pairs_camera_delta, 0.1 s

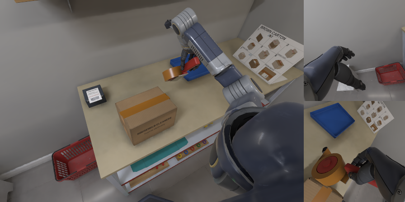R 162 -165 683, -14 70 70, 80 -34 50, 17, tips 15 29 124, 20 62 126, 4 60 125, -12 55 121, -27 56 109. L -613 238 365, -6 38 92, 68 69 -24, 91, tips 15 6 125, 21 -100 125, 4 -100 125, -13 -100 122, -28 -99 105. Base. Head -30 50. Camera 752, 0 -64 -77

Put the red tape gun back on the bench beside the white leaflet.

R: position x=+1 y=-1 z=-1 rotation rx=+0.2 ry=-0.2 rz=+0.2 grip=-15 thumb thumb_x=+3 thumb_y=+36 thumb_z=-16 index index_x=+0 index_y=-28 index_z=-13 middle middle_x=+0 middle_y=-6 middle_z=-2 ring ring_x=+0 ring_y=-4 ring_z=-1 | L: position x=+1 y=+0 z=-1 rotation rx=+0.0 ry=-0.1 rz=+0.1 thumb thumb_x=+0 thumb_y=-1 thumb_z=+0 index index_x=+0 index_y=+0 index_z=+0 middle middle_x=+0 middle_y=+0 middle_z=+1 ring ring_x=+0 ring_y=+0 ring_z=+0 little little_x=+0 little_y=-1 little_z=-1 | base forward=+1 left=-17 turn_left=-0.2 | head pan=+0.1 tilt=+0.0
